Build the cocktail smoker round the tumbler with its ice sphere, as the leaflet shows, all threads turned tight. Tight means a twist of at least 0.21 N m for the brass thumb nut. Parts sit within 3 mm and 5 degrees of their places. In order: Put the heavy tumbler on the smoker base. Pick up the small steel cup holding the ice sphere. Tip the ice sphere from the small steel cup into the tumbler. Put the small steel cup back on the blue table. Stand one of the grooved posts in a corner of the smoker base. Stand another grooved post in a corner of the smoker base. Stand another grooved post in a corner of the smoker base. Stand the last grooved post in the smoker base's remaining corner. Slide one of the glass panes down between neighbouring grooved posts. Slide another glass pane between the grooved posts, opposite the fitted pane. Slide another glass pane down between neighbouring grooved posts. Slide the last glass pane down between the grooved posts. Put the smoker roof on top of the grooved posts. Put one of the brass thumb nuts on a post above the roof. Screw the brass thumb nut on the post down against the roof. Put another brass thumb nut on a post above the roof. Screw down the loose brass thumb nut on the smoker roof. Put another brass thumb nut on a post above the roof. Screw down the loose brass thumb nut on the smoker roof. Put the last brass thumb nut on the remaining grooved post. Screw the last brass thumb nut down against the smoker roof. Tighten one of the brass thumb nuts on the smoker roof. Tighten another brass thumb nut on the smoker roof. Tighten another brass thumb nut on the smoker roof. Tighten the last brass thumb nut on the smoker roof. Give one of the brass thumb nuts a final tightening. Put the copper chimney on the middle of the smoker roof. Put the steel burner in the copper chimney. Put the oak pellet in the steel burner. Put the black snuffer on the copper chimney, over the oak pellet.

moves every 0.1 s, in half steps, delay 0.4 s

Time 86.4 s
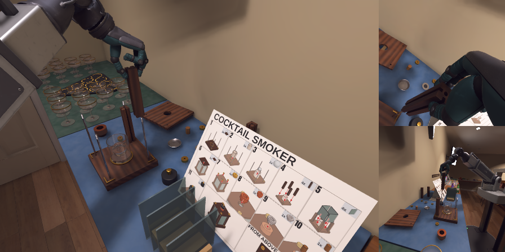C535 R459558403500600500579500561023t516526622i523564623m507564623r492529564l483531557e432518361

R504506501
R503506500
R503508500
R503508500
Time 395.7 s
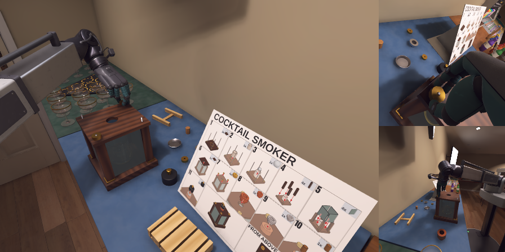C535 R437596432500600500589500455022t516528622i524566623m506565622r492528565l483531556e407548416

R504502501500392500500t499496500i500504500m500504500
R503502500502392501500t500496499
R502502501502392501500t500498500i500503500r500501504l500500506
R502500501502392501500m500502501r500501505l500500505
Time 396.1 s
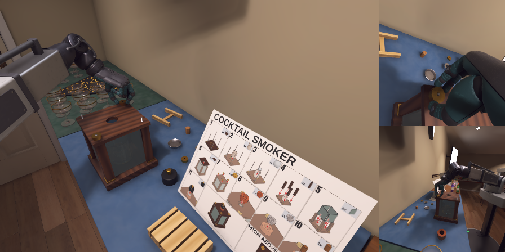C535 R437596432500600499595501532026t516526622i524567623m506567622r492528565l483530556e408548396

R503500500502390501500l500501509
R503500500502392504500m500502501r499502508l500501505
R503500502502392504500
R503500502500392503500r499502506l500500505
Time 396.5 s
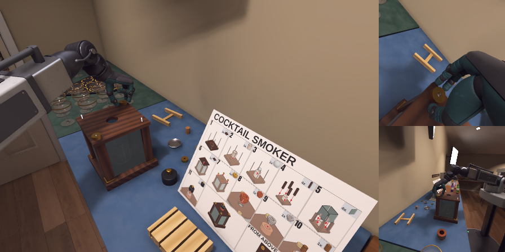C535 R437596433501600498542501591033t515523622i524572623m506570622r492529568l482530560e421548383

R503500500500398503500l500501506
R503500500500438503500r500501502
R502500501500478503500r500500501l500501502
Rl500501501
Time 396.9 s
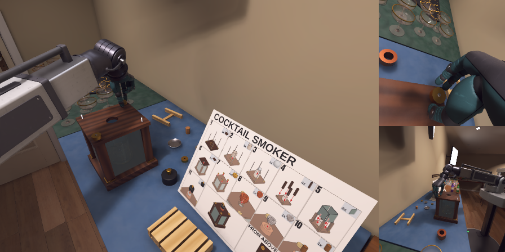C535 R437596433502600499463501593034t515523622i524572623m506572623r491531576l482531566e439548386

R503500500
R503500500499500502500t500502500i500498500m500498500
Rt500505500i500494500m500495500
R503500500
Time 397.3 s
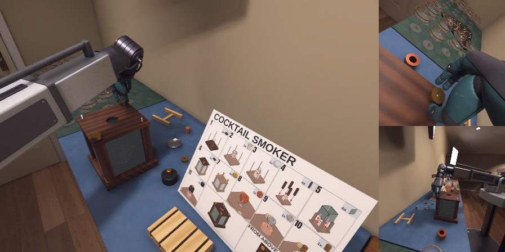C535 R437596433501600501438500579034t515523622i524572623m506572623r491532578l482532570e445548391

Rt500505500i500494500m500495500
Rt500501500i500499500m500499500
Rt500507498i499497499m500498499r500499498l501500499
R502500501500506500500t501513496i499495499m500495498r500499496l501499496
